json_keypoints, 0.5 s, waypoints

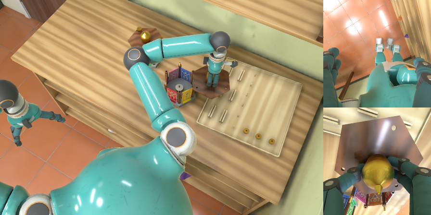R 290 -524 183, 0 1 -100, -82 58 0, 35, tips 0 -27 145, 12 25 146, -12 26 147. L 301 146 376, 0 0 -100, 0 -100 0, 126, tips 0 75 145, 12 -74 147, -12 -74 147. Base. Camera -225 -51 1257, 41 -19 -89, -47 -88 -3
{"right": {"points": [290.5, -524.2, 302.6, 312.8, -539.3, 182.5, 268.2, -507.7, 182.7], "thumb": [0.0, -26.6, 145.2], "index": [11.5, 24.8, 146.3], "middle": [-11.5, 25.6, 146.6]}, "left": {"points": [300.2, 145.8, 495.9, 300.5, 72.7, 375.9, 300.5, 218.8, 375.9], "thumb": [0.0, 75.1, 145.4], "index": [11.5, -74.1, 146.5], "middle": [-11.5, -74.1, 146.5]}, "base": [0.0, 0.0, 0.000]}

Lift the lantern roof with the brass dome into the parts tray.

{"right": {"points": [159.9, -652.1, 229.7, 175.7, -663.6, 109.6, 143.0, -640.2, 109.8], "thumb": [0.0, -3.6, 136.8], "index": [11.5, 8.8, 141.3], "middle": [-11.5, 8.5, 141.6]}, "left": {"points": [300.3, 145.9, 496.0, 300.5, 73.0, 375.9, 300.5, 219.1, 376.1]}, "base": [-0.1, 0.0, 0.000]}
